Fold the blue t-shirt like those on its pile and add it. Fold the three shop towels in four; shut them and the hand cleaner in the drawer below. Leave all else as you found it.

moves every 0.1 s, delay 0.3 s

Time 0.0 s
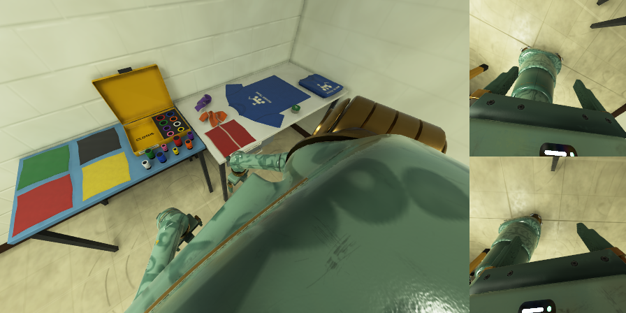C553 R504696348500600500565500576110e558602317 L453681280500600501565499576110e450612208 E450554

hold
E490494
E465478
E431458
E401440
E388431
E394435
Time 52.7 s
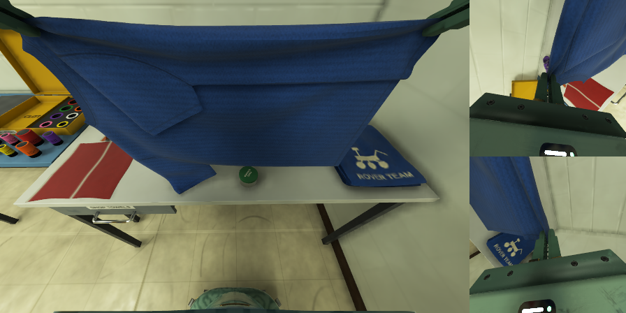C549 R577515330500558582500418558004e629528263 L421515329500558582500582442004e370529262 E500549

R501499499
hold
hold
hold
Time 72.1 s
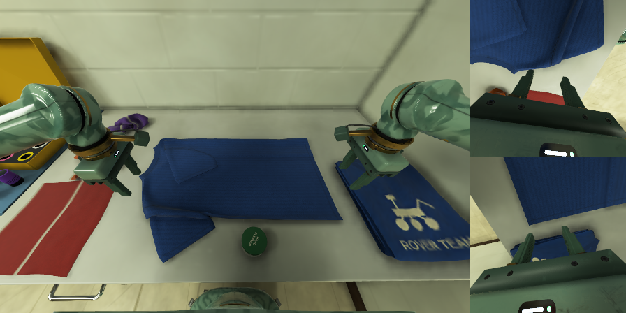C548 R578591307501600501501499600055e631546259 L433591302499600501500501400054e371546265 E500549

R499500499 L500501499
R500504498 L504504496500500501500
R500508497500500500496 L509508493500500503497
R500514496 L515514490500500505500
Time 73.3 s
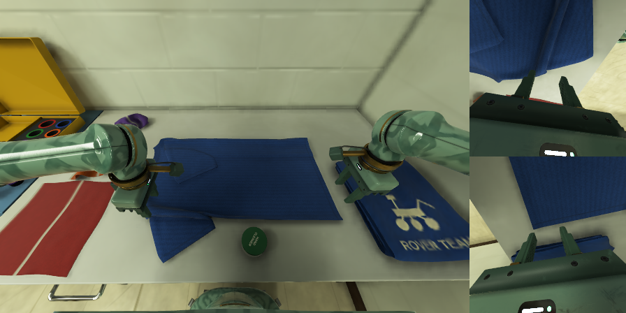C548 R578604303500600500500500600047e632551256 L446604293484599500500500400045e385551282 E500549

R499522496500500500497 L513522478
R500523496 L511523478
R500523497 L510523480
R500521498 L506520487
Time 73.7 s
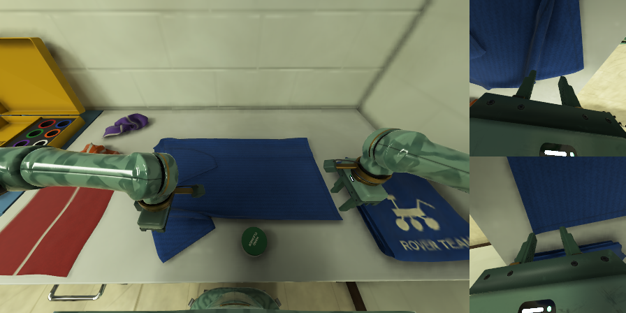C548 R577613302500600499500501600046e632554254 L453613285478598500500500400045e393558287 E500549

R500517499 L502516493
R500509500 L500509497500500500500
hold
hold
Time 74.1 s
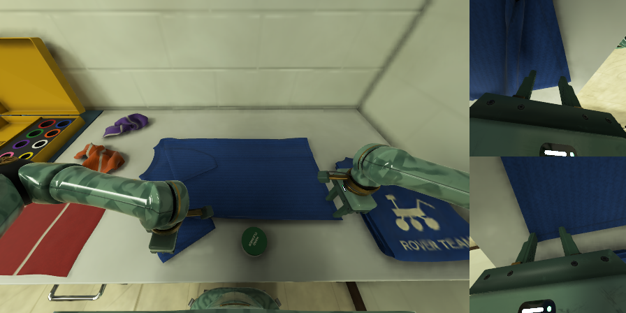C548 R577622301500600499500501600044e631557254 L456622278478598500500500400045e396565287 E500549

hold
R500500500
R500501500 L499501500
R500502499 L499502500
R500502499 L499502500
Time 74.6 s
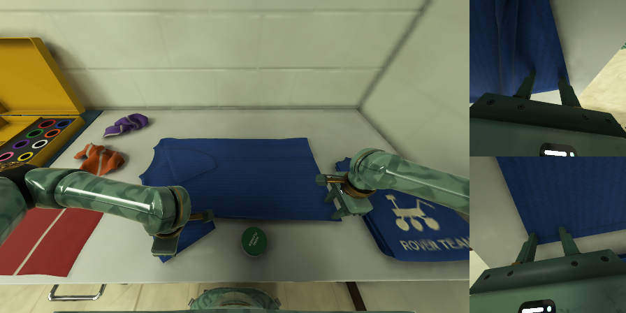C548 R578624301500600499500501600044e631558254 L456623278478598500500500400045e396566287 E500549

R500503500 L499502500
R500503500 L499502499
R500503499500500500490 L499502499500500500490
R500503499500500500490 L500502500500500500490
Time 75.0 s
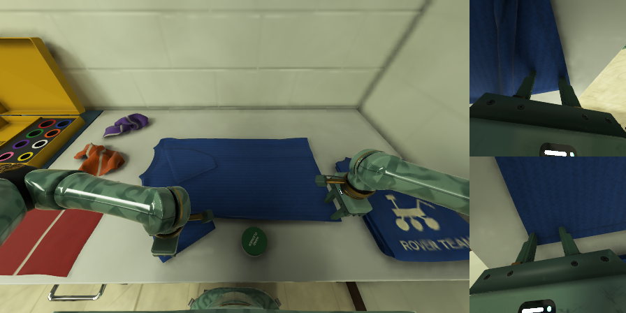C548 R578625301500600500500500600044e631558254 L456624278478598500500500400045e396567286 E500549

L500502500
R500502499500500500503
R500502500500500500494 L500502501500500500492
R500503502 L500502502
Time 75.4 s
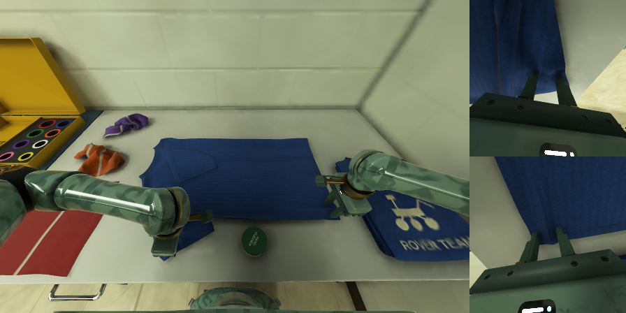C548 R578625301500600500500500600034e631558254 L456625278479598500500500400035e396567286 E500549

R500502503499500500490 L500502503500500500493
R500502503 L500502504
R500502503500500500495 L500502504500500500492
R500502504 L499502504
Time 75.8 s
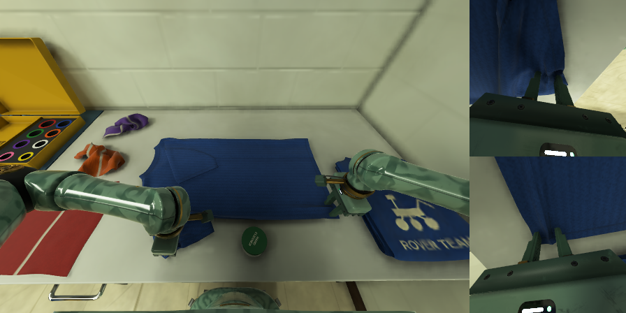C548 R578625302500600500500500600019e631558255 L456625279479598500500500400021e396567286 E500549

R500502504500500500493 L499502504500500500495
R501502504 L500501504
R501502503 L500502504500500501495
R501502504 L500502504
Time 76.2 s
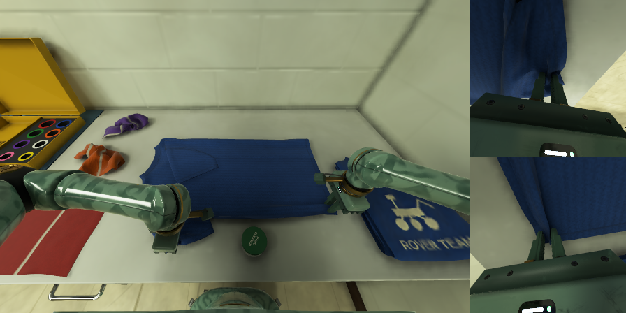C548 R577625303500600500500500600006e630559255 L456625280479598500500500400006e395567286 E500549

R500502504 L500502504
R500502504 L500502504
R500502503 L500501504
hold
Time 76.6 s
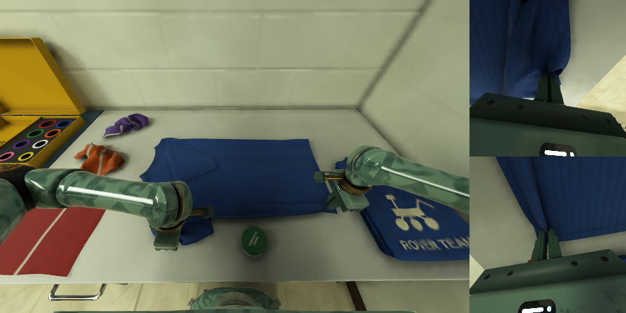C548 R578625304500600500500500600006e630559256 L456625281478598499500499400003e396566287 E500549

L500502501
hold
hold
R500501501 L500497502
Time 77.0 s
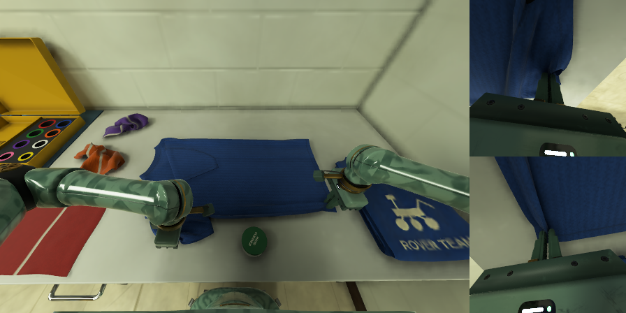C548 R578625305500600500500500600006e630559257 L456625282478598500500500400003e396566287 E500549

R500498502 L500491503
R500495503 L500483504501500500500
R501493504500500500495 L500477505
R501491504 L500475507500500499500
R500491505499500500500 L500476509
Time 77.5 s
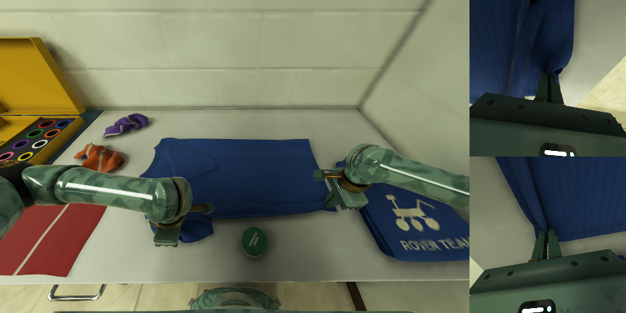C549 R577624305500600500500500600005e630559256 L456621283478598500500500400003e396563287 E500549

R500491506497500499500 L499478511498500499500
R500492507495501499500 L500480514497500499500
R500492508494501500500 L500481516497500499500
R500492507495500500500 L500480516498500499500
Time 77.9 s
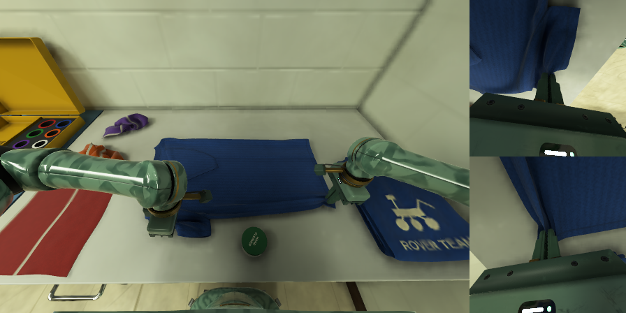C548 R578621308500600498500502600003e629558259 L456611287479598500500500400003e395555290 E500549

R500492507495500500500 L499482517497500499500e498491500
R500493507494500500500 L499483518496500498500
R500494507494500500500 L499485519496500498500
R500495507494500500500 L499486519497500498500
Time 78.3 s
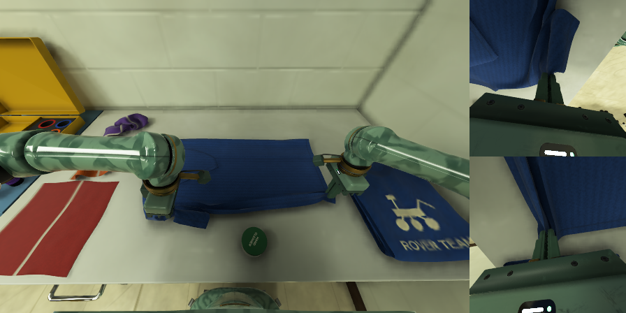C548 R578617311500600490500510600003e627558264 L456603294481598495500495400003e394549290 E500549

R500495507494500500500 L500486519496500498500
R500494507494500500500 L500486520496500498500
R500495507493500499500 L500487521496500498500
R500496507493500499500 L499490521496499498500
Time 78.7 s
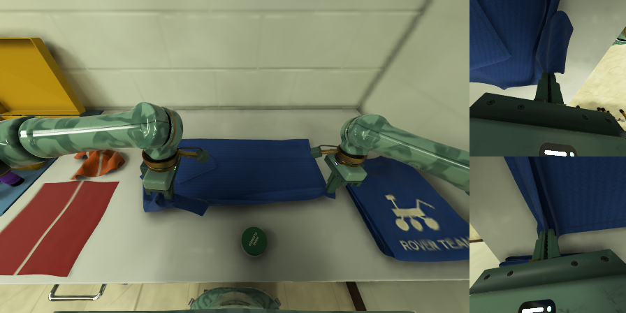C548 R578615314500598481500519598003e624557269 L456598302484598489500489401003e394546290 E500549

R500497507493500500500 L499493523496499498500
R500498507494500500500 L499496523496500498500
R500499508493500500500 L499496523496500498500
R500499508493500500500 L499497522496500498500e508504505
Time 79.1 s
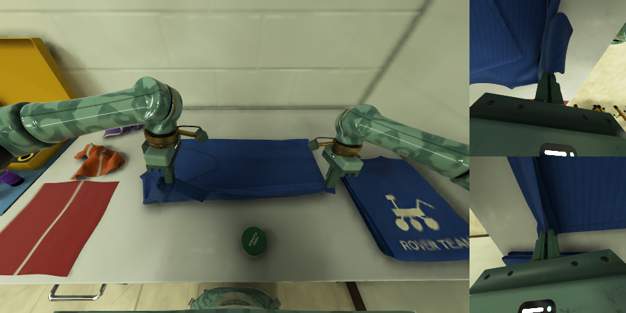C548 R578614317500596471500529596003e620556274 L455593311487598483500483401003e396544292 E500549

R500498506495500500500 L500497519497499498500
R500498504497500500500 L500498514498499498500
R500499501498500500500 L500498507499500499500
hold
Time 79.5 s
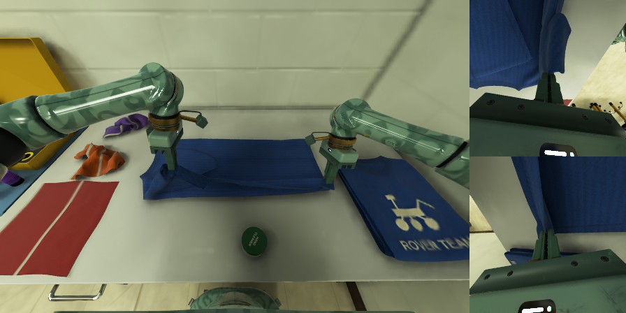C549 R578613320500593463500537593003e616556279 L455592320490597477500477403003e399544294 E500549

hold
hold
hold
hold
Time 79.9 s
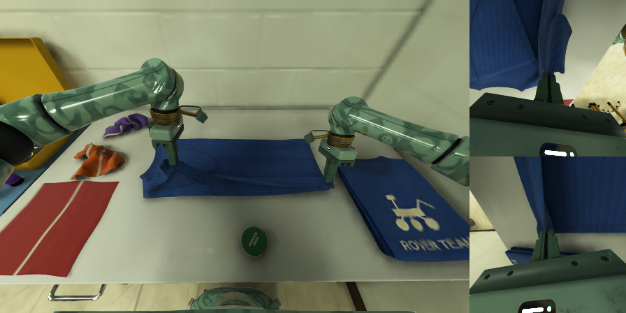C549 R578613321500592461500539592003e615556280 L455592322491597476500476403003e400544295 E500549

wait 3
R500499501499500500500 L500501504499500500500
R500500502497499500500 L500503509498500499500
R500500503495499500500 L500506514498500499500
R499500503495500500500 L500508518498500499500
R500500503494500499500 L499509520497499498500
R500500503494500499500 L500509520497499498500
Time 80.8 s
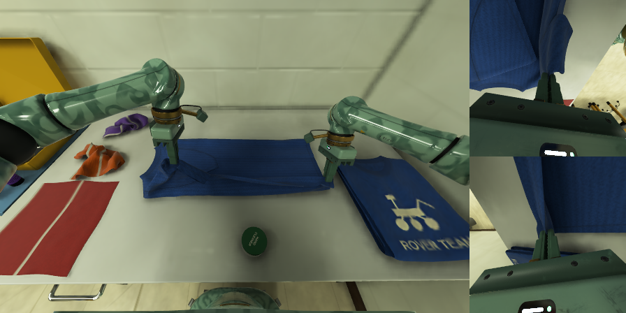C548 R578613321500591459500541591003e613555282 L455593325491596474500474404003e402545296 E500549

R500500504494500500500 L500509520497499498500
R500501503494500500500 L500509520498500498500
R500502502495500500500 L500512518498500498500
R500503502495500500500 L500515517
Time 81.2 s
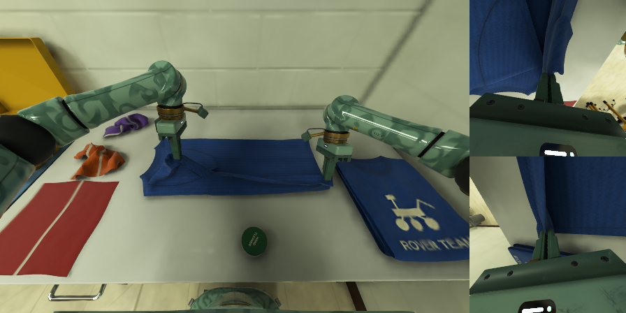C549 R578613323501587451500549587003e609555286 L455597333494595469500469405003e409548298 E500549

R500504502495500500500 L500516517499499498500
R500505502495500500500 L500516516
R500504502496500500500 L500516516500499498500
R500504501496500500500 L500516516500499498500
